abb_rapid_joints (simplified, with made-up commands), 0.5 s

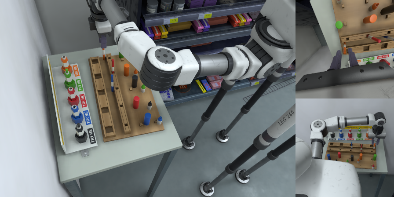R joints -10 99 90 91 81 91 96, 685 -320 107, 0 1 -100, -5 100 1, 22. Torso joints 635. Base. Camera 787 392 776, -25 -52 -82, -95 28 11
MoveAbsJ [-10.2,99.3,89.6,91.4,80.7,90.6,95.9], v10, fine, tool0;
g_MoveTo 22.3;
Set_torso [635.1];
Set_base [0.0,0.0,0.0];

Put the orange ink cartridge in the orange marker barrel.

MoveAbsJ [-10.3,99.3,89.6,91.5,80.8,90.4,95.8], v10, fine, tool0;
g_MoveTo 4.6;
